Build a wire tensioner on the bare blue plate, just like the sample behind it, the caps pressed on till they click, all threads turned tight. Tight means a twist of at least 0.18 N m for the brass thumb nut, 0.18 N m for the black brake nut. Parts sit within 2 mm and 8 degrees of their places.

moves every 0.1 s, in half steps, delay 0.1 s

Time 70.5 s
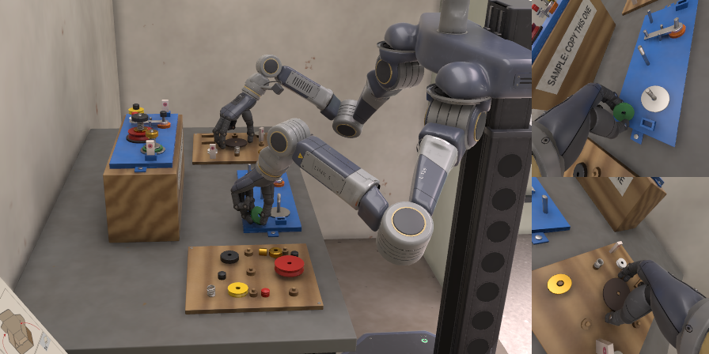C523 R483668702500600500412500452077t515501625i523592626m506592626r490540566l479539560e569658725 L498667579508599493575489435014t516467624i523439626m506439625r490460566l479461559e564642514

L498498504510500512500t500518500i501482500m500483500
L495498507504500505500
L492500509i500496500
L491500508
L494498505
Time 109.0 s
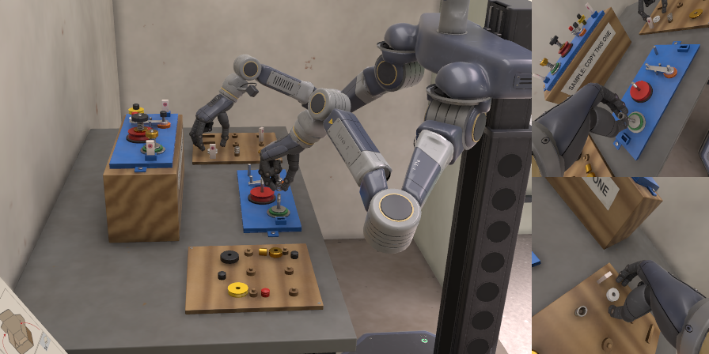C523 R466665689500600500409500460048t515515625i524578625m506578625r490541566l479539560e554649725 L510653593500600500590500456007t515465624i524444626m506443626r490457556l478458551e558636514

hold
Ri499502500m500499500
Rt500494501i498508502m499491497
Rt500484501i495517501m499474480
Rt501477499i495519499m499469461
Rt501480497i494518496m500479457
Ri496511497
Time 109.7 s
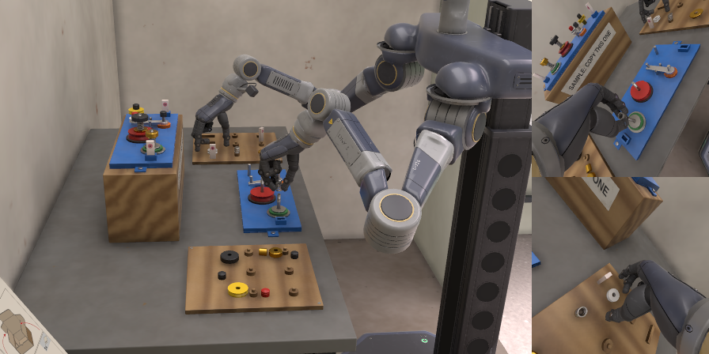C523 R466665689500600500409500460059t515499626i519595627m505551603r490541566l479539560e554649725 L510653593500600500590500456007t515465624i524444626m506443626r490457556l478458551e558636514

Rm501499490
Ri499501500m501499497
hold
Rt500504501i500498501
Rt500515502i500490502m500500499 L503502500498500501500
R503500500t500516499i500489501 L503508500
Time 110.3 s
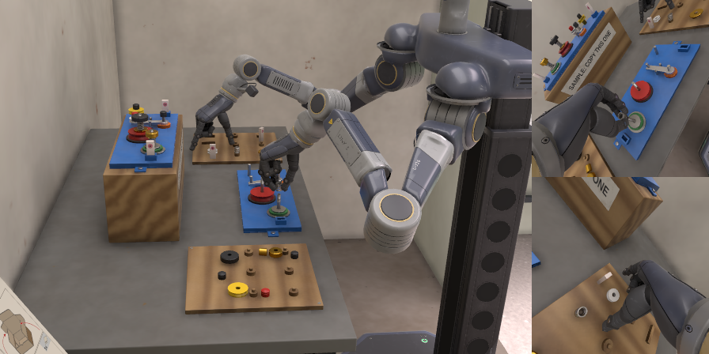C523 R466665689500600500409500460072t515488623i515605624m507543575r490541566l479539560e554649725 L510653593500600500590500456007t515465624i524444626m506443626r490457556l478458551e558636514

R503502500t500513496i500488499 L502514499
Rt500510490i500489492 L502516499
R502500499t500511484i500486483 L502528499
R502500499t501510487i501489485 L502546499e521522497
R502502499t500506494i501493493 L503542500
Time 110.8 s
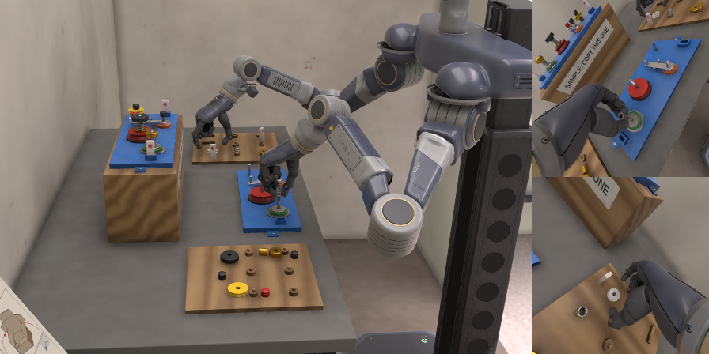C523 R466666689500600500409500460039t516510617i515585620m506543574r490541566l479539560e554649725 L510657593500600500590500456007t515465624i524444626m506443626r490457556l478458551e561639514

Rt500503498i500500502m500500499l500500499 L503524500
R503500500t500503499i500497499m499500500l500501500 L503510500
R503502500i500498498
Ri500499497m500500501
Rt500499500i500498499 L502498499m500507496
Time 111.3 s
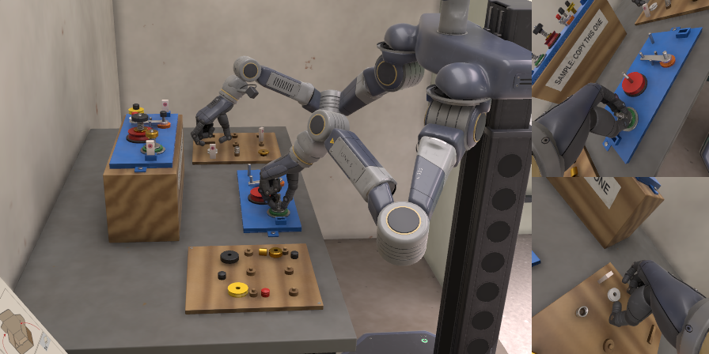C523 R466667689500600500409500460025t516519607i516575608m506543574r490541566l479539560e554650725 L510665593500600500590500456007t515465624i524444626m506443626r490457556l478458551e564642514

R502500499t500502499i501496499m500500499r500500499l500500499
R502502499t500499500i500499500m500500499r500499500l500499500
R503502500t500501500
Rm500500501
R503500500
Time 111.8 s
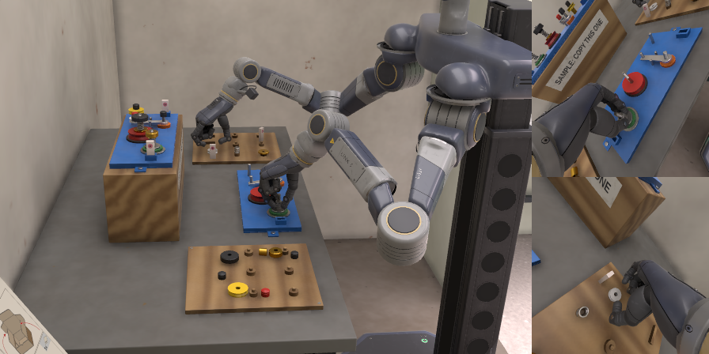C523 R466667689500600500409500460023t516520606i517573607m506543574r490540566l479539560e555650724 L510664593500600500590500456007t515465624i524444626m507442625r490457556l478458551e564642514

hold
R502502499
Rt500499500
hold
R503500500
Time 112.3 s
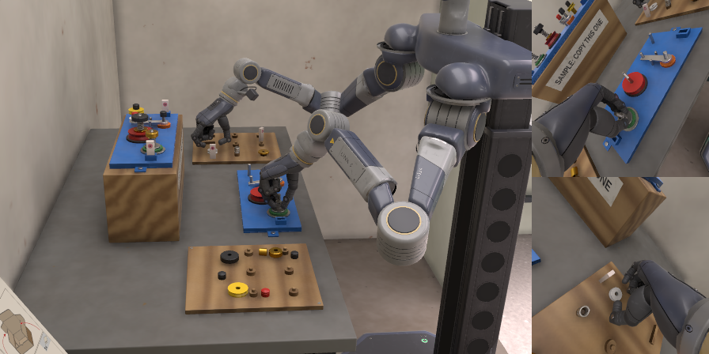C523 R466668689500600500409500460023t516521606i516573607m506543575r490540566l478539560e555651724 L510664593500600500590500456007t515465624i524444626m507442625r490457556l478458551e564642514

R503504500
R502508499
R500518500
R502530499
R503524500e509506498
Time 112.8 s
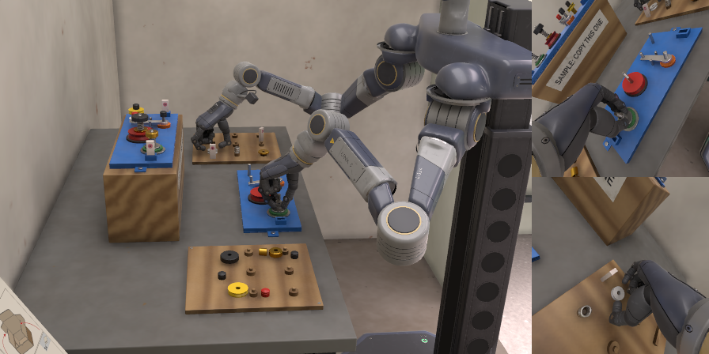C523 R466671689500600500409500460023t516520606i516573607m506543575r490540566l478539560e555652724 L510664593500600500590500456007t515465624i524444626m507442625r490457556l478458551e564642514

R503508500
hold
Ri500500501
Rt500502500i500499501 Lt501489496m499506497
Rt501505500i501496501 Lt501495499i499502499m500503499
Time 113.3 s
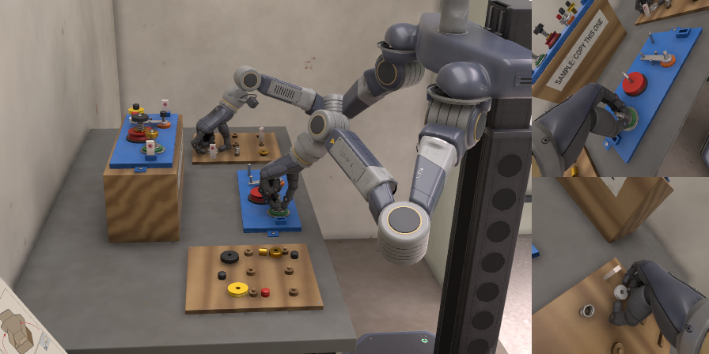C523 R466673689500600500409500460023t516520606i517573607m506543575r490540566l478539560e557653724 L510664593500600500590500456007t515465624i524444626m507442625r490457556l478458551e564642514

L502496499t500501500i500499500m500499500
Ri500495500 Lt500502500i500498500m500498500
Rt500502500i500495500 Lt500503500i500497500m500497500
L501492502t500503500i500496500m500496500
Rt500502500i500496501 L501484502t500508500i500489500m500491500r500501502l500501501
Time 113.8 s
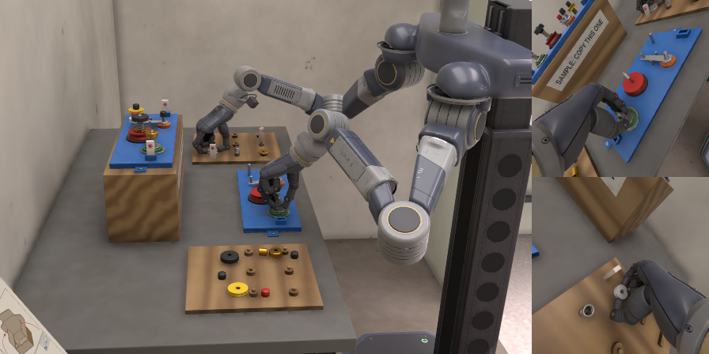C523 R466673689500600500408500460015t517525606i517567607m506543575r490540566l478539560e557653724 L510664593500600500590500456013t515468624i524441626m507440625r490457556l478458551e564641514

Ri500498501 L502474493t500510500i500487500m500488500r500502506l500501503
Rt500500499i500499500m500500499 L500466482r500501504l500501503
Rt500503499i500497499m500500497r500500497l501501498 L499470464500504500500r500503504l501501506
L498478449500508500500r500502504
R503496500t501504499i501496499m500500497r500500497l501501497 L500486453500516500500l501501504
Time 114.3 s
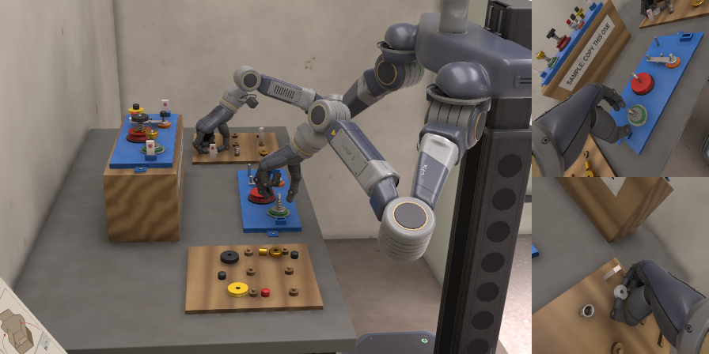C523 R466673689500600500408500460013t517526606i518566607m506543572r490540564l479539558e557653724 L510657587500600500589500454036t515478624i524428626m507427625r490460562l478460557e564638512

R503488500i501495499m500500497r500500497 L500494469500526500500r500500502
R502476499t500504499m500500497r500500497l500500498 L499496477500530500500r500500502
R502468496m500500497r500500497l500500498 L499498477500530500500
R510454484m500500497r500500497l500500498 L500498469500530500500r500499501e521498490
R517436467 L501498457500530500500e524494488
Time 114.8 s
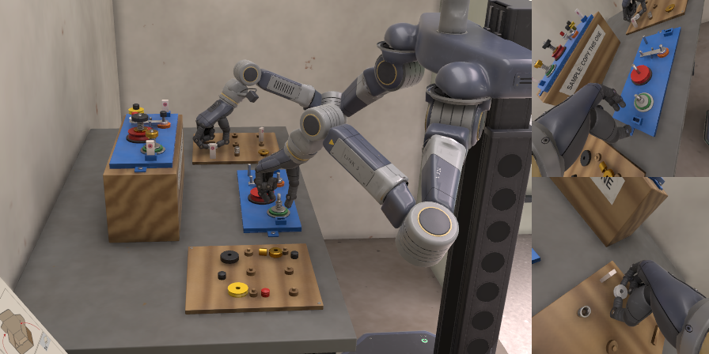C523 R466669689500600500408500460012t518527606i518566608m506543568r490540560l479540555e555651724 L509656579499600500577500436037t515479624i524427626m507427625r490461565l479461559e573639508

R525442452500492500500i501494498m500500497r500501498l500501498 L500498450500530500500
R530466443499482496500 L498498449500530500500
R534486432499476493500 L497498447500530500500
R538494421499474493500m500501498r500501499l500501498e478492487 L497498447499530498500
R543498411499474493500e477496483 L498498452500532500500
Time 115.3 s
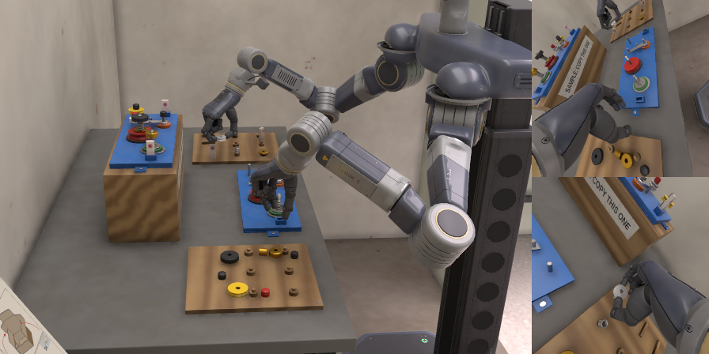C523 R474658673503600500415502447012t517528606i518565608m506543564r490541558l478541552e550647723 L508655565500600500553500415037t515479624i524427626m507427625r490460566l479461559e579638505

R547500407499474493500e475498477 L499498459500532500500
R548500405496474493500m500501499r499501499e471500472 L500498466500530500500
R548498405496474493500e468498469 L499500472500530500500
R542500417499472493500 L501500473500528500500
R532500433499470493500 L499500474500526500500
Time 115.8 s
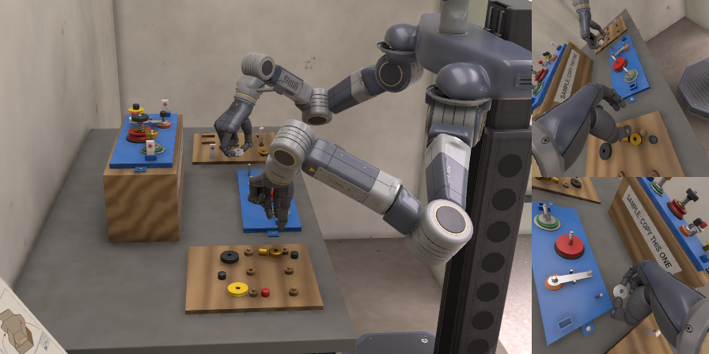C523 R486658647510600500431507428013t517528606i518565608m506545562r490542556l478542551e543646717 L508655554500600501525501403037t515479624i524427626m507427625r490460566l479461559e577636505

R529506441498478494500 L498506467497518500500
R529514444497490497500 L498514457
R525524458 L500520463500500500500e510500497
R515532477 L503524482
R506524492 L503518497
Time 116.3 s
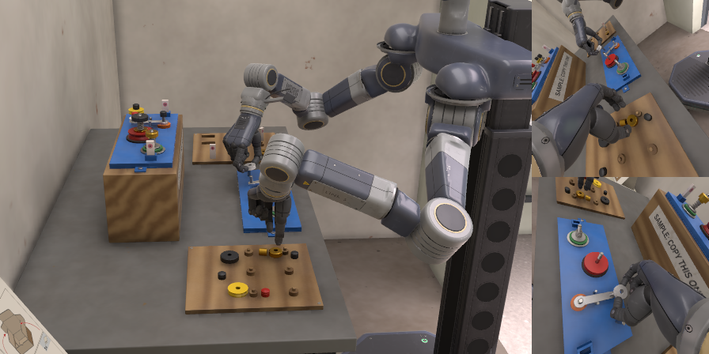C523 R493662632513599501442509419013t517528606i518565608m506545562r490542556l478542551e538647710 L507659545500600500515500401037t515479624i524427626m507427625r490460566l479461559e577635504

R503510500
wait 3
L501500502
hold
R500500503 L501500504
hold
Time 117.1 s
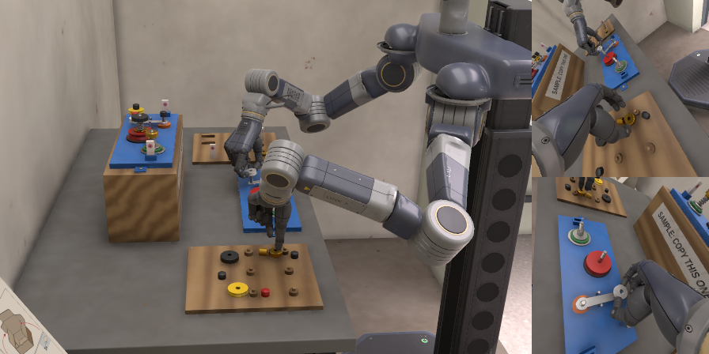C523 R494664632513599501442508419013t517528606i518565608m506545562r490542556l478542551e539649709 L507661545500600500515500401037t515479624i524427626m507427625r490460566l479461559e578636505

hold
R501500504 L501506502
R501504507 L501516502
R501506507 L503522500
R503508503 L503524500
